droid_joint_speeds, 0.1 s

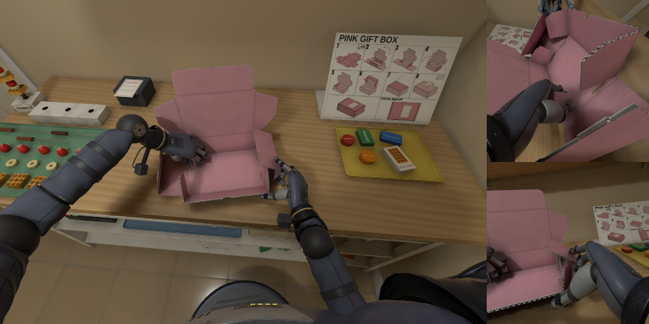R joints -30 4 -10 125 -23 -16 67, 438 -138 66, 68 48 -55, 73 -51 46, 71, tips 15 -12 123, 21 104 125, 6 43 74, -12 78 122, -21 39 60. L joints 47 33 -56 84 77 -63 -62, 563 115 20, 22 4 -97, 2 100 5, 5, tips 20 -61 115, 20 -72 125, 4 -90 125, -12 -91 121, -27 -92 108. Torso joints 720. Base. Head -8 54. Camera 119 -11 602, 58 -8 -81, -14 -99 0

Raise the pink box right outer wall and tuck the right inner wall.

[0.08, 0.12, -0.06, 0.05, 0.09, -0.20, 0.00, 0.30, -0.016, 0.005, 0.000, 0.000, 0.000, 0.000, 0.000, 0.000, 0.000, 0.000, 0.000, 0.000, 0.000, 0.000, 0.000, 0.01, -0.01, -0.01, 0.00, -0.01, 0.00, 0.01, 1.00, 0.000, 0.000, 0.000, 0.000, 0.000, 0.000, 0.000, 0.000, 0.000, 0.000, 0.000, 0.000, 0.000, 0.000, 0.000, 0.000, 0.000, 0.000, 0.00, 0.00, 0.00]
